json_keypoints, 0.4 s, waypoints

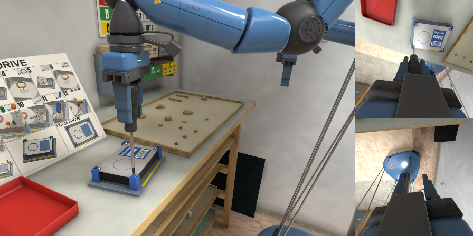R 222 -225 150, 1 0 -100, -5 -100 0, 45. L 546 420 188, 0 0 -100, -1 -100 0, 30. Base. Camera 300 830 360, 31 -88 -36, -94 -34 2
{"right": {"points": [221.0, -224.9, 270.2, 223.7, -192.1, 150.3, 220.2, -257.5, 150.2]}, "left": {"points": [546.1, 419.4, 307.8, 546.0, 394.6, 187.7, 546.7, 444.8, 187.8]}, "base": [0.0, 0.0, 0.000]}

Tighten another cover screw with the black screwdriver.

{"right": {"points": [221.1, -224.9, 270.1, 223.8, -192.1, 150.2, 220.3, -257.5, 150.1]}, "left": {"points": [546.3, 420.4, 307.7, 554.2, 414.6, 187.7, 538.0, 426.7, 187.8]}, "base": [0.2, 0.0, 0.000]}
